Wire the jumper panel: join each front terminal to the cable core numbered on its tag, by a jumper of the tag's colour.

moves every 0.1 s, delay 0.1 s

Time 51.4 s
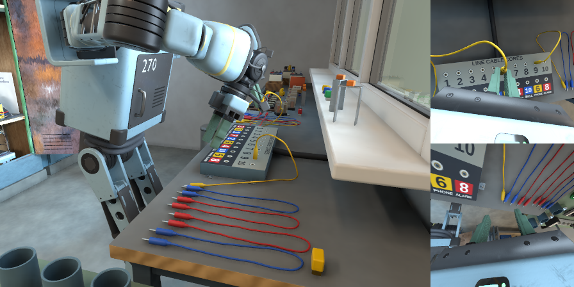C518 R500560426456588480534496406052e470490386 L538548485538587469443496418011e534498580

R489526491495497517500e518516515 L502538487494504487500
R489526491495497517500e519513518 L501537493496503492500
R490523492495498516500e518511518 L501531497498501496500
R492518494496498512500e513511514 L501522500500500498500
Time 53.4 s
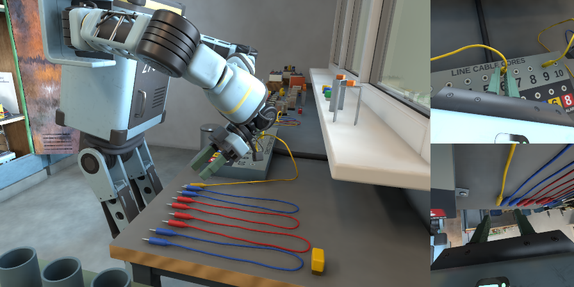C518 R493575421430564469541500409052e481500397 L539568480551577461439500421011e532513575

L498504499497500500500
L498506500
L499506500499500500500
L500507500e499501501
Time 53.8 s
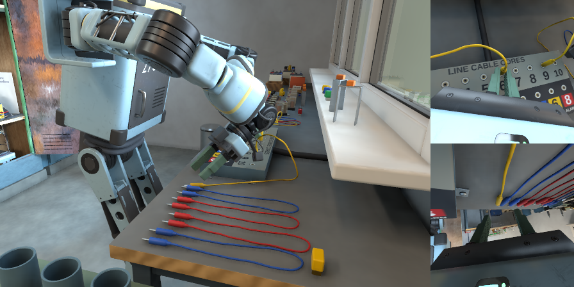C518 R493575421430564469541500409052e481500397 L538569479551576459439498421011e532515576

L500507500
hold
L500504500
hold
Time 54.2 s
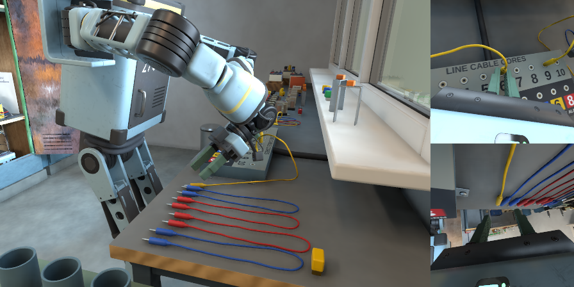C518 R493575421430564469541500409052e481499397 L538571479551575458439498421011e531515576

hold
R500500500503502501465 L500508500
R500501500506505501500 L500513500501500502500
R500502499509507502500 L500516500
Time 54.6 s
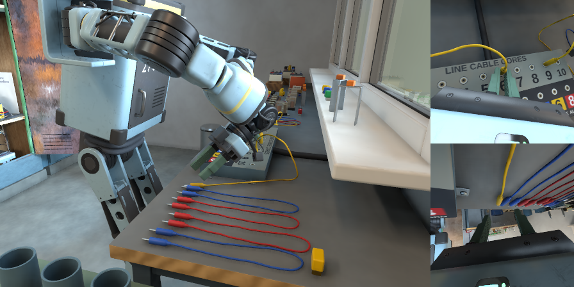C518 R493576421429565472539503408045e481500397 L538572479551575458439498421011e531516576

R500503499512508503500 L499516500502500502500
R500503500514509504500 L499516500
R500503500514510504500 L499512500
R500503500514510503500 L499505500501501502500
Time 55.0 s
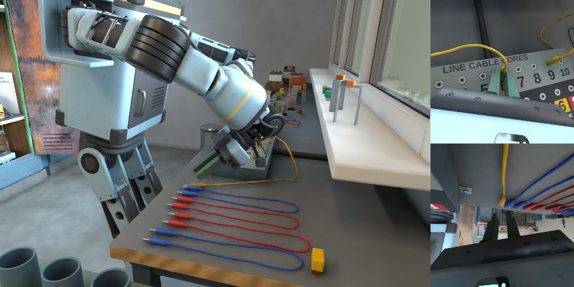C518 R493577421424564493526521406017e477502393 L538574479551575458439498421011e531517576

R500502500514510503500 L500500500500501501500
R500501500513510503500 L500499500
R500501500513509503500
R499501500511507502500
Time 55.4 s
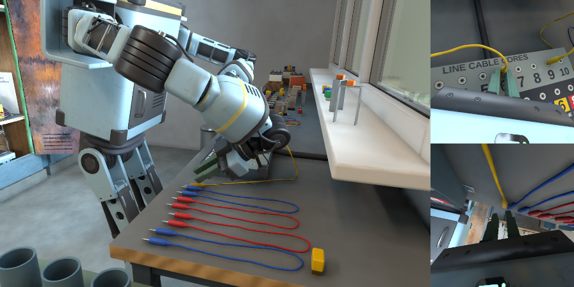C518 R493578421422560517511541410017e473506390 L538574479550576458438497421011e531518576

R499502501508505502500
R500504503
R500506503
R499505502500500500500
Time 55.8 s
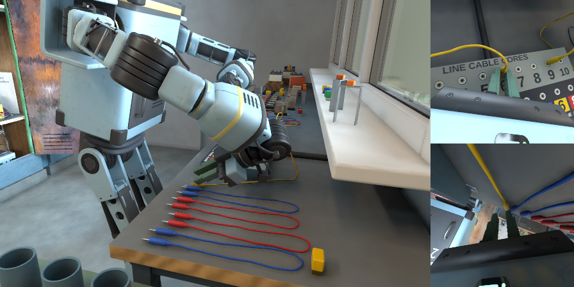C518 R493579421422556528505550414017e471509389 L538574479550576458438497421011e531517576

R499503500
R500503496
R500505493499500500500
R500505496493500500500e503496502
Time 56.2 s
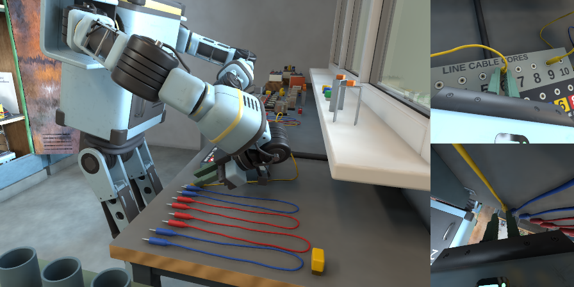C518 R493580421422556528505550414017e471510390 L538574479550576458438497421011e531517576

R499505499485500499500e506492502
R499506500482500499500
R499506501482500499500
R499507501482499498500
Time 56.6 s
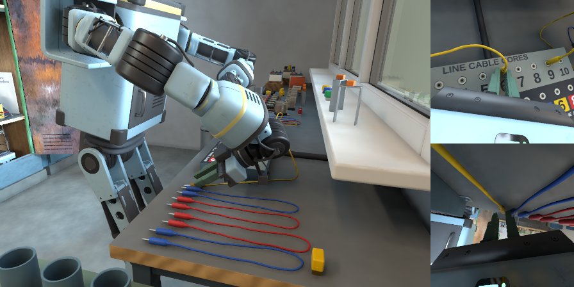C518 R493581421422560517505532405016e473508391 L538574479550576458438497421011e531517576

R499506501482499498500
R500504501482500498500
R500504501483500499500
R500503501490500499500
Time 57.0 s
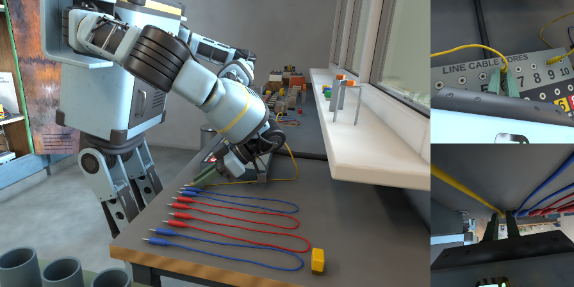C518 R492584421423564500505506400017e476506393 L538574479550576458438497421011e531517576

hold
R500502500500500500500
R500502500500500500483
hold
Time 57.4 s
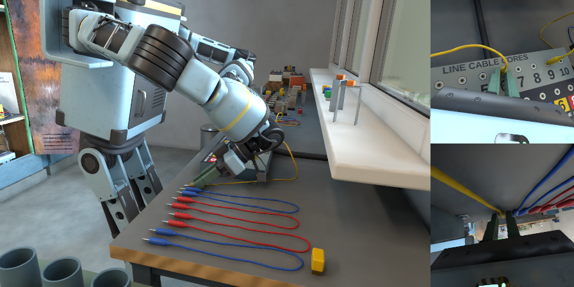C518 R492584421423564496506500400017e478506394 L538574479550576458438497421011e531517576

hold
hold
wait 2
R500498498 L499499500500500500513
R501493499500500498500
